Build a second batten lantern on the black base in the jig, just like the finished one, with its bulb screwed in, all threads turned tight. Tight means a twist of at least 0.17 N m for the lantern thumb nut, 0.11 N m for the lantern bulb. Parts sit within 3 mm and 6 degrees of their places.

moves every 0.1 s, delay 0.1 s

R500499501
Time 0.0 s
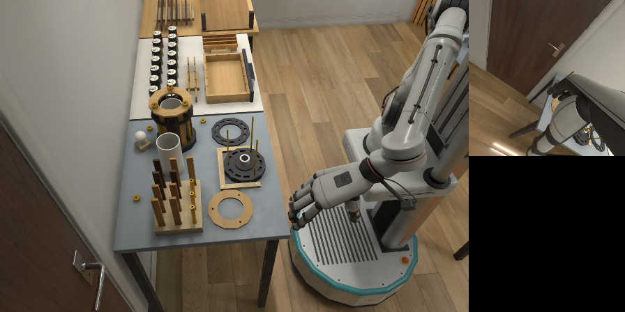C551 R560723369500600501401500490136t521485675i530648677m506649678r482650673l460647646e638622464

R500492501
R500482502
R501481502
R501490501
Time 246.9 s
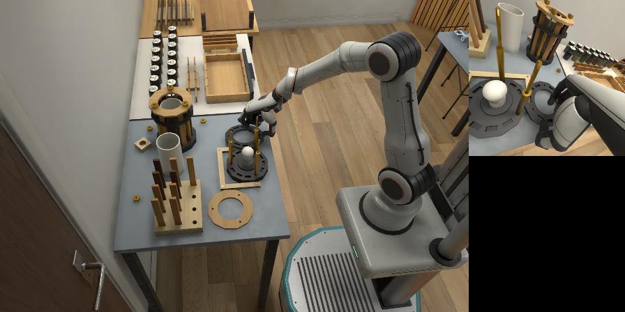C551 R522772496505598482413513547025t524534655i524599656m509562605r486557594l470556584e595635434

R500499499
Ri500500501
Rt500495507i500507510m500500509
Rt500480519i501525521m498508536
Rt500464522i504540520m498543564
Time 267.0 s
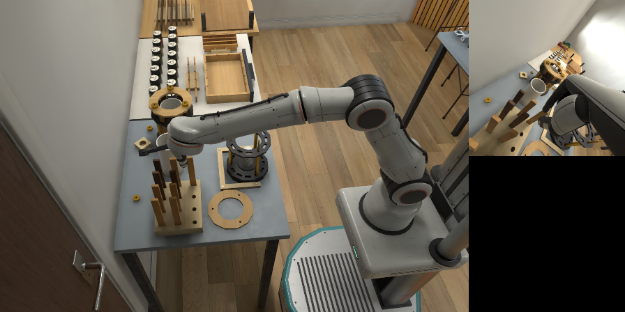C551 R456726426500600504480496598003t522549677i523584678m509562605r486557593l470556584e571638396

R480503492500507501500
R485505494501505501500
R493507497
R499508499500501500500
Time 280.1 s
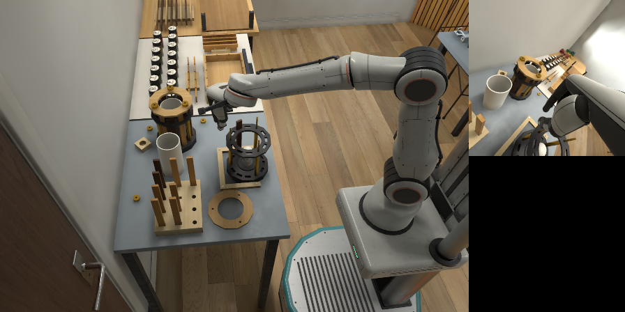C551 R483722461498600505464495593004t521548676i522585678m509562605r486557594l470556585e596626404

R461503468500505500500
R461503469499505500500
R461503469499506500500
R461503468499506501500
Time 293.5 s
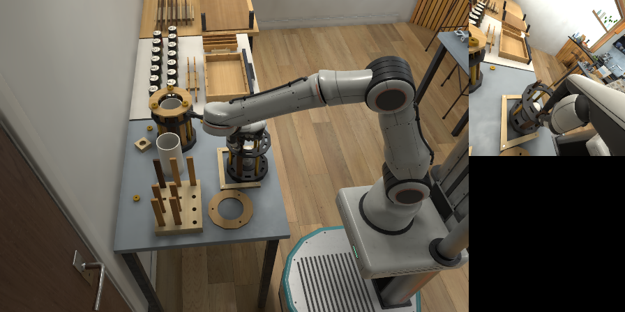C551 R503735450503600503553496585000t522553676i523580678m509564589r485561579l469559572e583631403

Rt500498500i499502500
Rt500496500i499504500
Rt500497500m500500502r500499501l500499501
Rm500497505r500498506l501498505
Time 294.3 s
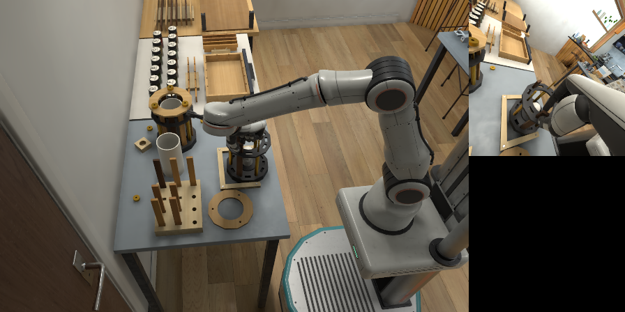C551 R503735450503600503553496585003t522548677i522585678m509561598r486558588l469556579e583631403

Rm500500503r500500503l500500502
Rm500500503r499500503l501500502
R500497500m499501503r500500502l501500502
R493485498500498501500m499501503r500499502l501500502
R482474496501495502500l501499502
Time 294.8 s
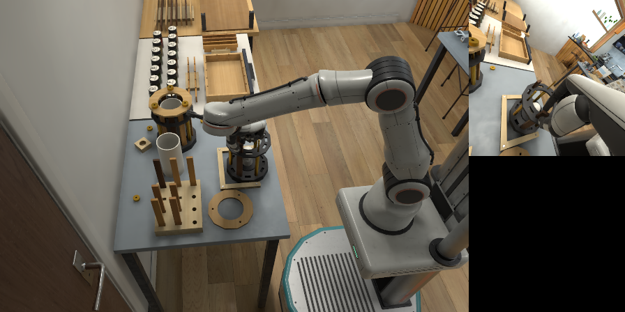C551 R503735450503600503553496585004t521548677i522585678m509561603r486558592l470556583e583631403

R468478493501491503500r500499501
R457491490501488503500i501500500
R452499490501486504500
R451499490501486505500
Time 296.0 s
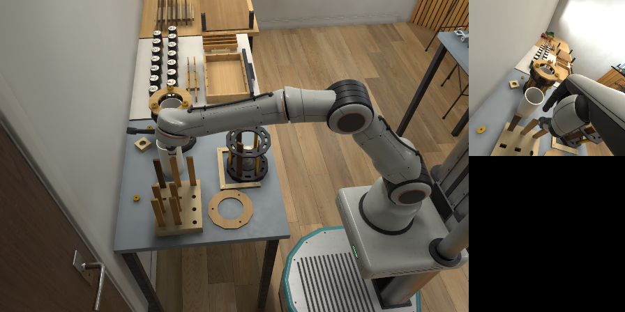C551 R447726438487599504502496600004t521548677i523585678m508562605r486557594l470555585e562645399

R474509495500492504500
R489514498
R498510499
hold
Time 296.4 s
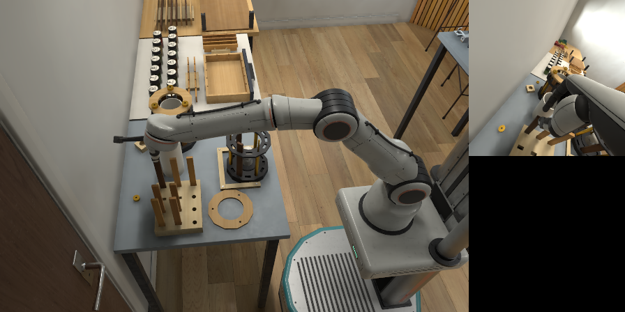C551 R434730435483598503491496599004t521548677i523585678m508562605r486557594l470555585e556650398

hold
hold
hold
R500505500500499501500
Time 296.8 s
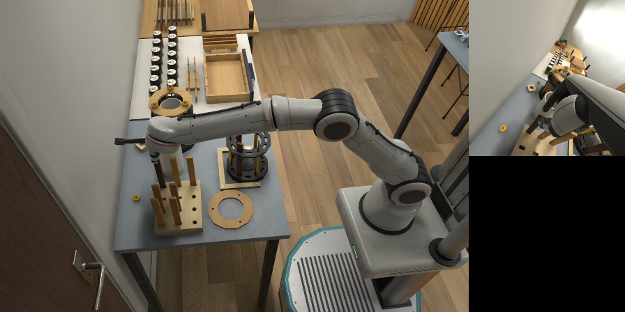C551 R434731435482598502491496599004t521548677i523585678m508562605r486557594l470555585e556650398

R500511500
R501514500
R501512500
R501506500
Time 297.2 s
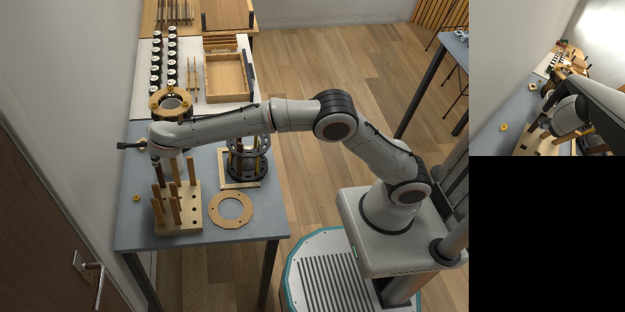C551 R434736435481598502490496599004t521548677i523585678m508562605r486557594l470555585e556650398

R501501500
hold
Rt500503500i501496500
Rt500505500i501494500
Ri501494500
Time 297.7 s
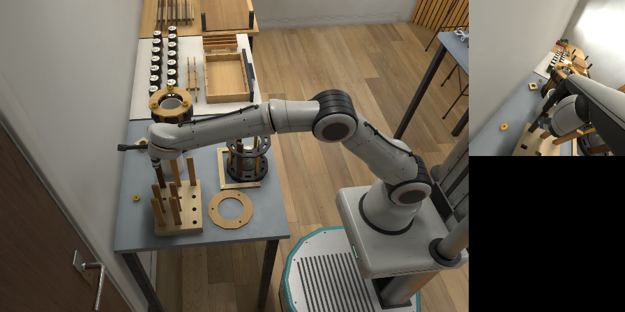C551 R434737435481598502490496599004t521548677i523585678m508562605r486557594l470555585e556651398

Rt500505500i500494500
Rt500501500i500498500
Rt500505498i500494497m501500499r500500499l500500499
Rt501509497i501490496m501500495r500500496l500500496
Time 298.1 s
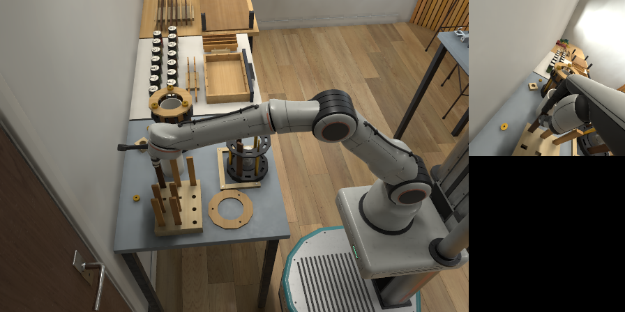C551 R434737435481598502490496599000t521552677i523579679m508562605r486557594l470555585e556651398

Rt502513496i502488495l501500496
Rm500500495r500500496l501501496
Ri502488496m500500496r500500496l501501496
Rm500500496r500500496
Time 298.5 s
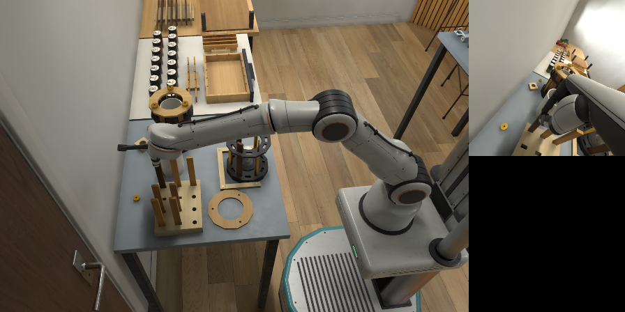C551 R434737435481598502490496599000t521553676i524578678m509562600r486557590l470556581e555651398

Rm500500496r500501496l500501497
Rm500500496r500501496l500501497
R501495500t501512496m500500496r500501496l500501497
R501476500m500500496r499501496l500501497
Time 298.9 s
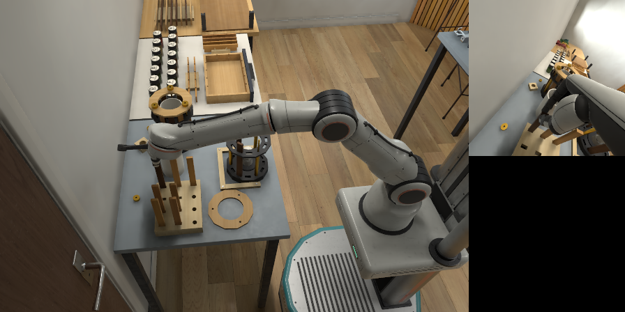C551 R434737435481598502490496599000t521553676i523578678m509562595r486557585l470557577e555651398

R501454500m500500496l500501497
R502443500m500501497r499502498l500501498
R502443500
R501444500m500501498r500502499l500501499
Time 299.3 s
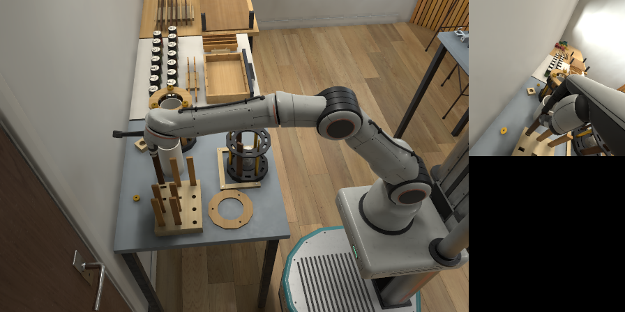C551 R434721435481598502490496599000t521553676i523578678m509563591r486558581l469559573e558648398

R503446501500499500500
R508445502500497500500r500502499
R516447505500494500500
R526458509500489500500
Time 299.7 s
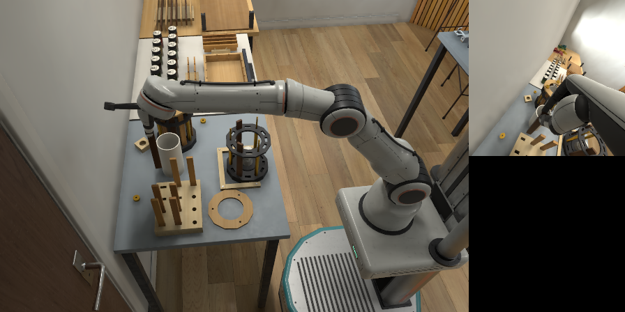C551 R435697435481598502488495599000t521553676i523578678m509564589r486560580l469560572e560646399

R534469512500486500500
R540479513500483500500
R543487513500482500500
R544492514500482500500
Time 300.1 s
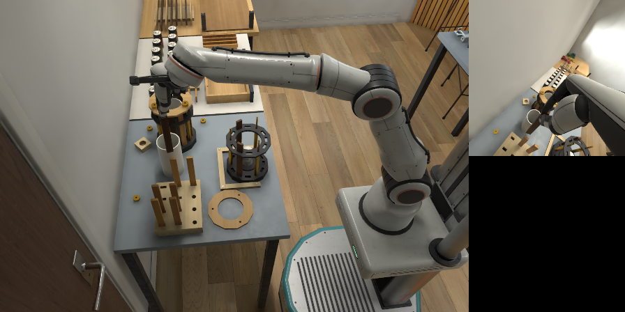C551 R448683440481598498468495595000t521554676i523578678m509564589r486561580l469560572e579633401

R544494514500482500500
R544494514500481500500
R544495514500482500500
R544496514500482499500
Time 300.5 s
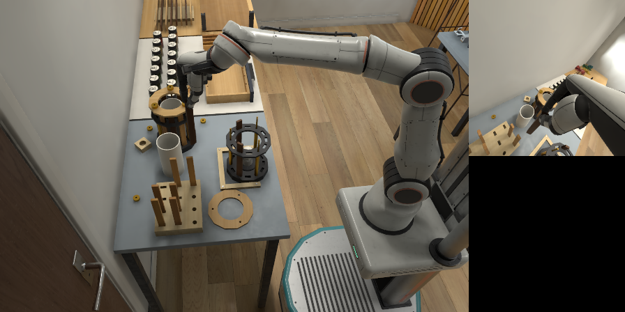C551 R466681446482598493442495582000t521554676i523578678m509564589r486561580l469560572e602625401

R544498514499481499500
R544500514499481500500
R543502514500482500500
R543503514500482499500
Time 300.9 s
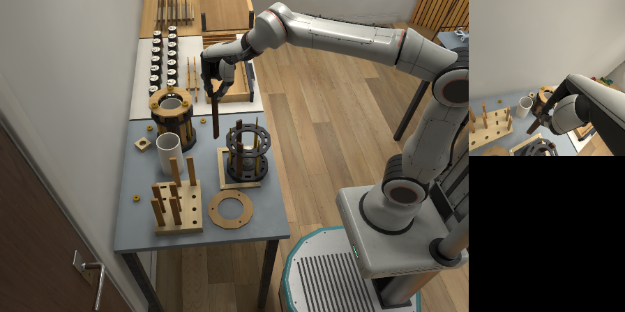C551 R483680451484598489424495565000t521554676i523578678m509564589r486561580l469560572e618623398

R543505514499481499500
R542506514499481499500
R543506514499481499500
R543506513499481498500
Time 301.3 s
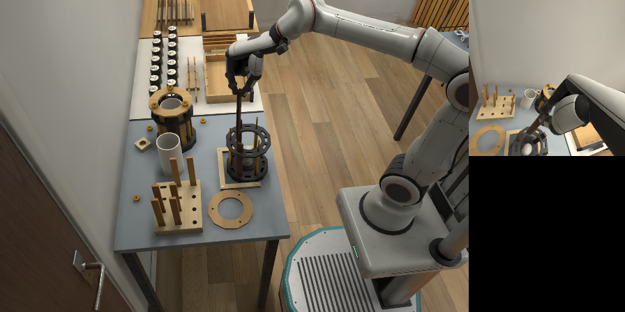C551 R504682459488598485408495539000t521554676i523578678m509564589r486561580l469560572e624623394

R542507513499481498500
R537509512499483498500
R530512510499486498500
R518515505499491498500
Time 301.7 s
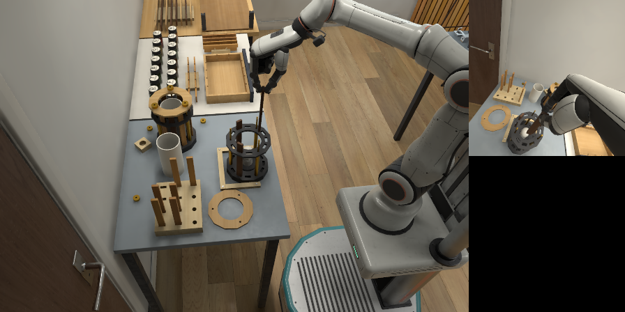C551 R522685464492598483401494513000t521554676i523578678m509564589r486561580l469560572e623623394

R506516501
R501514500
R500511499
R500505499
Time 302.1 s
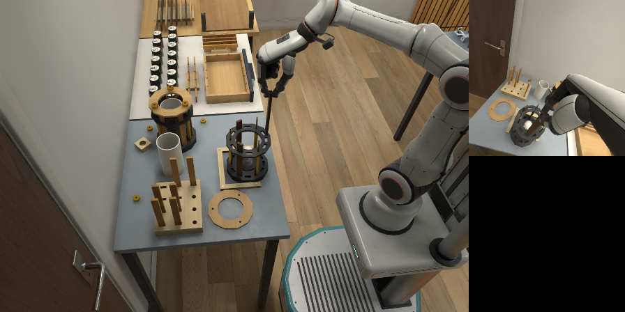C551 R527691466495598482400495505000t521554676i523578678m509564589r486561580l469560572e622623395

R500501499500500499500
hold
hold
hold
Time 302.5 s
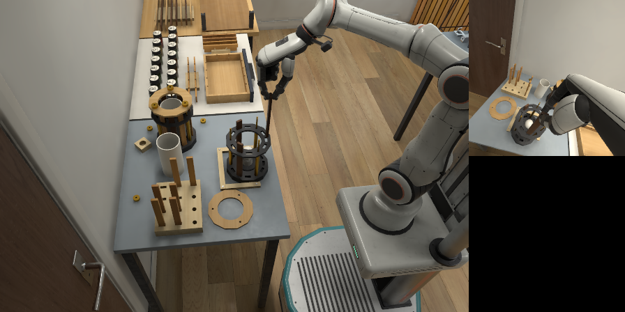C551 R527693466496598481400497505000t521554676i523578678m509564589r486561580l469560572e621623396

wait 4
R499504498
R498508497
R499509497
R500509499
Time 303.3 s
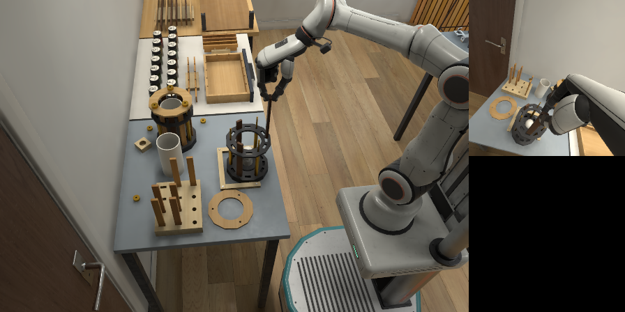C551 R526695465496598481400497505000t521554676i523578678m509564589r486561580l469560572e621623396

R500509499
R500509500
hold
R500502500
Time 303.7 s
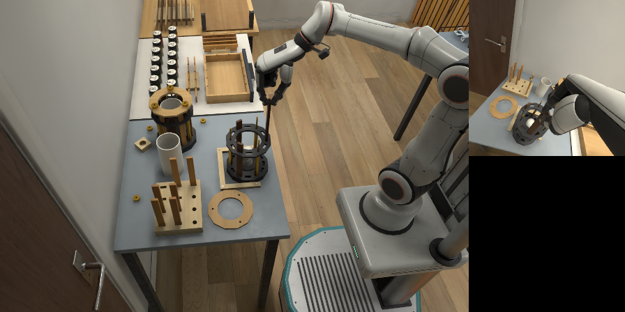C551 R526699465496598481400497505000t521554676i523578678m509564589r486561580l469560572e621623396

hold
hold
R501499499
hold
hold
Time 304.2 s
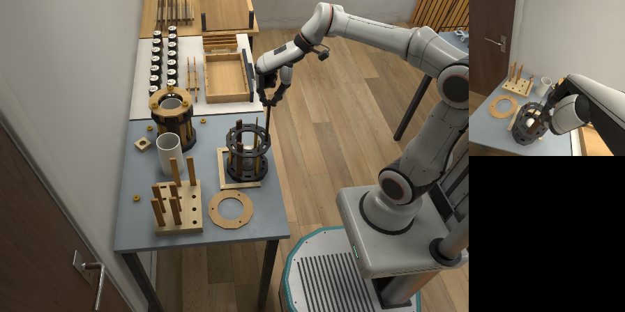C551 R526699465496598481400497505000t521554676i523578678m509564589r486561580l469560572e621623396

hold
R501517500500500501500
R501535501499500501500
R501543501
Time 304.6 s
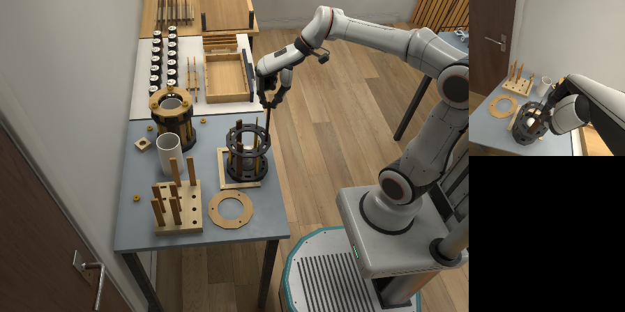C551 R526704465495598481400496505000t521554676i523578678m509564589r486561580l469560572e621623396

R501542501t503511496
R501539500
R501536500
R501527500501501501500
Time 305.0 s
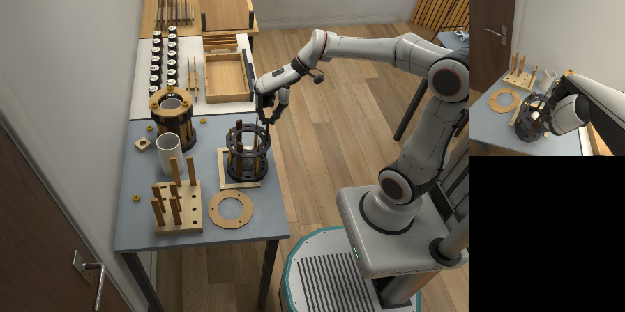C551 R527722465495598480400496505000t521553676i523578678m509564589r486561580l469560572e618623401

R501519499
R501509499
hold
R500500499500500500500
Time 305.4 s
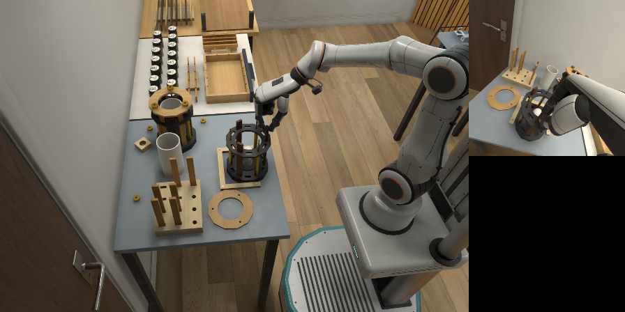C551 R527729465494598480400496506000t521553676i523578678m509564589r486561580l469560572e616623404

hold
hold
hold
R501502500
R501505500501500501500
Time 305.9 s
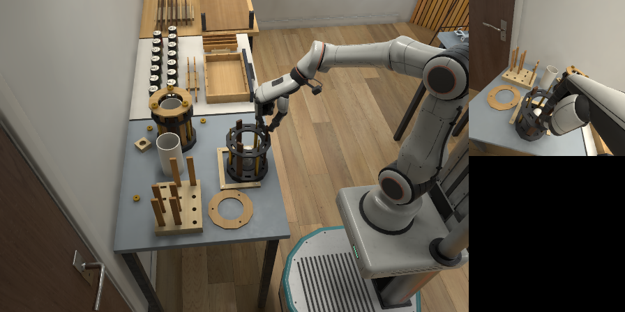C551 R527729465495598480400496506000t521553676i523578678m509564589r486561580l469560572e616623404

R501506499
R500504499
R500503500500500500500
R500503500
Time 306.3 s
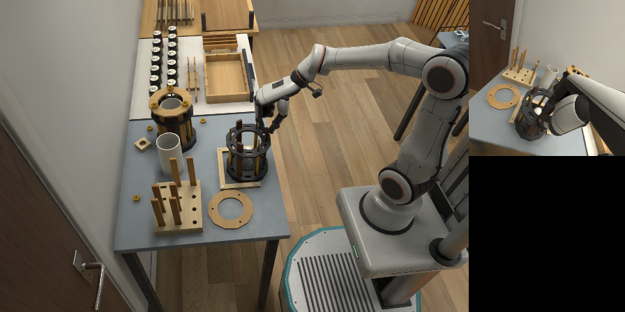C551 R527732465494598481400495506000t521553676i523578678m509564589r486561580l469560572e616623404

R501504500
R500504499
R500503499
hold
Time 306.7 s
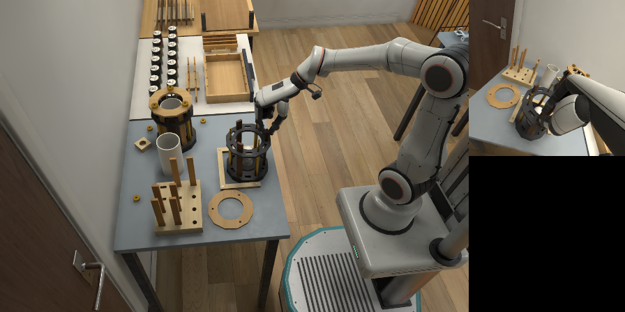C551 R527733465494598481400495506000t521553676i523578678m509564589r486561580l469560572e615623405

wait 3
R500500500t501509497i501492497
Rt500503499i500497499
Rt500499500i500501500
Rt500499500i500501500
Rt500498500i500502500
Rt501498500i500502500
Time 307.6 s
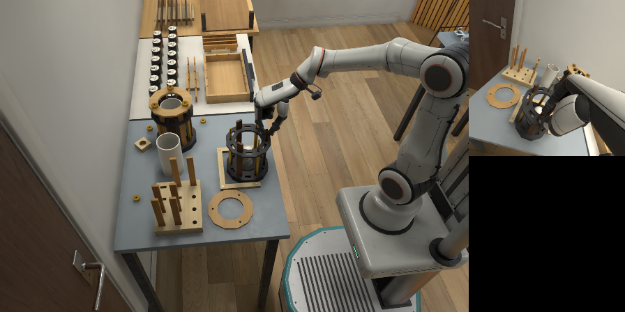C551 R527734465494598481400495506000t521551676i523579678m509564589r486561580l469560572e615623405

Rt501497500i500503500
Ri499504500m500500502r500499501l500499501
Rt500499500i499504500m500499507r500497504l501498505
Rm500499506r500498505l500498504
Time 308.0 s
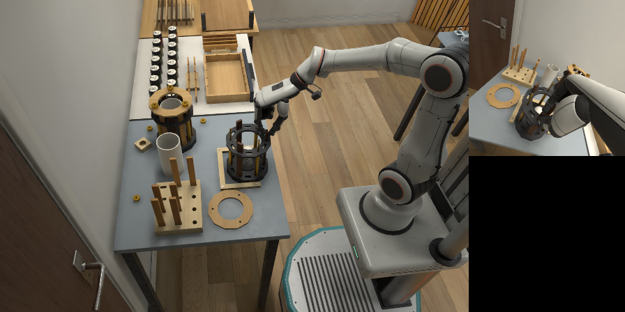C551 R527734465494598481400495506002t521549676i523581678m509564589r486561580l469560572e615623405

Rm500499510r500498509l501498508
Rm500500506l501499505
Rm500501506r500500505l501500504
Rm500500503r500500503l501500502
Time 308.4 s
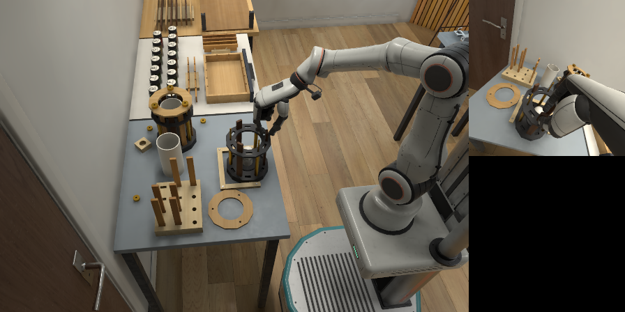C551 R527734465494598481400495506004t521548676i522585678m509562600r486558589l469556580e615623405

Rm500500503r500500503l500500502
R500498499t500499501m499500503l500500502
R495485497500503500500m499500503r500499502l500499502
R488474494501508499500
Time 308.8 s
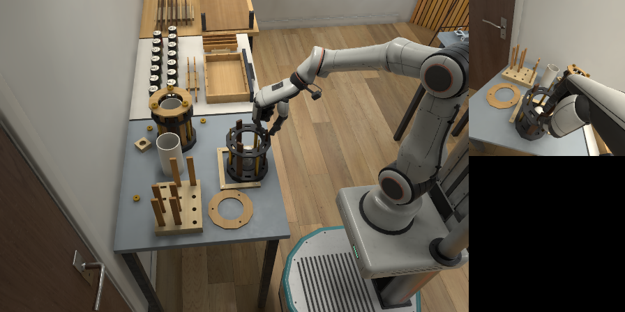C551 R527733465494598481400495506005t521548677i522585678m509563604r486558593l469557583e615623405

R480479491502513498500l501499501
R474492488502516498500
R471499487502517498500
R472500487502517498500
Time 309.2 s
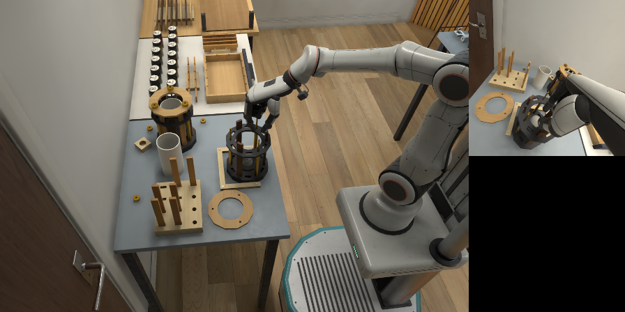C551 R517726461493598484403498526005t521547677i522585678m508562605r486557594l470555584e619623399

R475499489502516499500
R478499490502514500500
R480499491503513500500
R480499491502512499500
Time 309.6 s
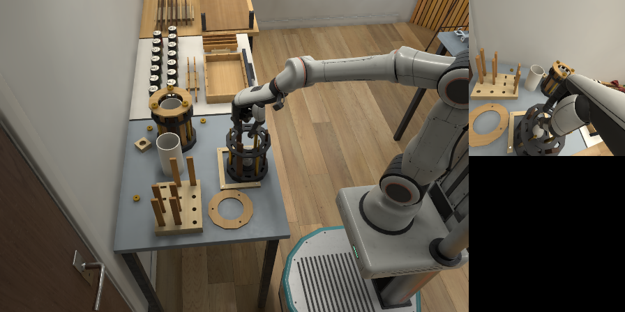C551 R507726457493599488412499547005t521547677i522585678m508562605r486557594l470555584e620623397

R481499491502511499500
R481500491502511499500
R481499491502512500500
R480500491502512499500
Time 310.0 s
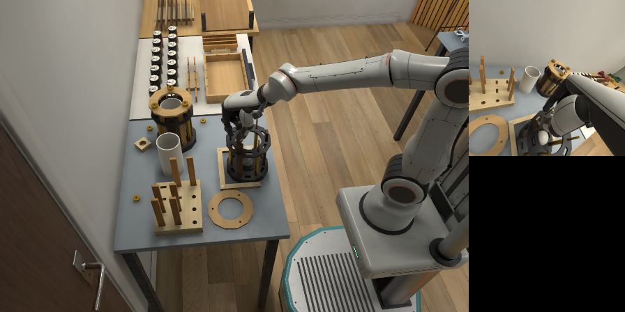C551 R498726453493599492421499562005t521547677i522585678m508562605r486557594l470555584e618623398

R479500491501513499500
R476499490502515499500
R473499489502517498500
R470499488502518498500
